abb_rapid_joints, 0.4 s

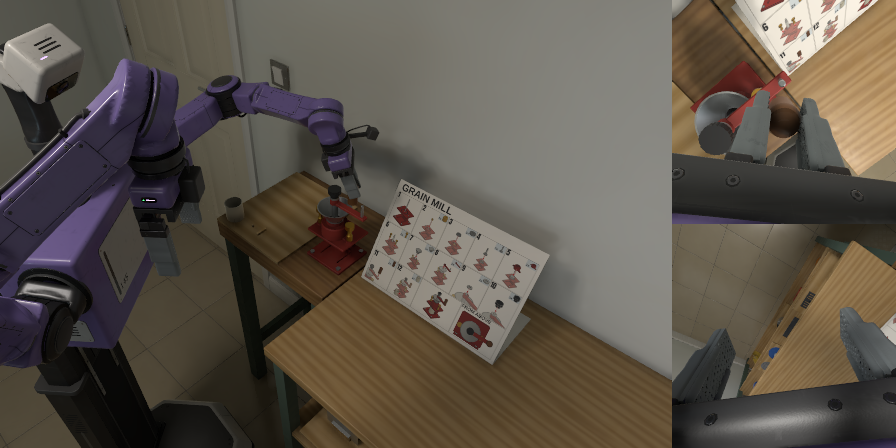R joints 169 39 56 85 39 -164 116, 354 -234 601, 0 0 -100, 0 100 0, 94. L joints 106 60 86 99 56 101 9, 575 296 298, 32 0 -95, 1 -100 0, 27. Torso joints 842. Base. Camera 606 -742 1085, -6 75 -66, 100 7 -1
T_ROB_R: MoveAbsJ [169.3,39.2,56.0,85.3,39.2,-163.6,115.6], vmax, fine, tool0;
T_ROB_R: g_MoveTo 94.0;
T_ROB_L: MoveAbsJ [106.3,60.1,85.5,99.1,56.4,101.1,8.7], vmax, fine, tool0;
T_ROB_L: g_MoveTo 26.7;
Set_torso [842.2];
Set_base [0.0,0.0,0.0];

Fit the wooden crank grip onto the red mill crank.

T_ROB_L: MoveAbsJ [105.7,59.6,85.5,98.1,56.5,100.2,8.7], vmax, fine, tool0;
T_ROB_L: g_MoveTo 17.4;
